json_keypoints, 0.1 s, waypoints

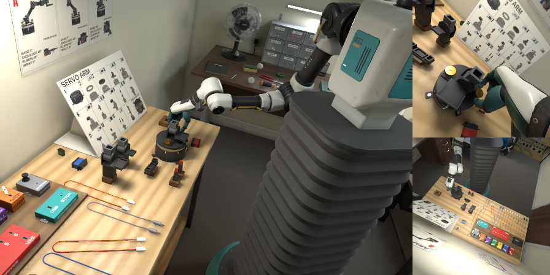R 408 -391 96, 0 -3 -100, 89 -46 2, 16, tips 14 25 124, 17 67 125, 7 44 69, -10 41 63, -21 41 56. Base. Camera 687 617 758, -32 -77 -55, -95 27 17
{"arm": {"points": [407.6, -387.0, 216.0, 391.8, -383.0, 95.8, 423.5, -399.4, 96.4], "thumb": [13.6, 24.8, 124.5], "index": [16.9, 66.8, 125.4], "middle": [6.9, 44.2, 69.3], "ring": [-10.0, 41.0, 62.7], "little": [-21.5, 40.6, 56.3]}, "base": [0.0, 0.0, 0.000]}

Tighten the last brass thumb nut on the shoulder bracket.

{"arm": {"points": [407.5, -387.5, 216.7, 396.5, -385.5, 96.6, 418.9, -397.0, 97.0], "thumb": [-0.5, 32.6, 124.0], "index": [31.1, 59.2, 125.0], "middle": [6.9, 44.2, 68.5], "ring": [-10.1, 40.9, 61.9], "little": [-21.2, 40.6, 56.4]}, "base": [-0.2, 0.0, -0.001]}
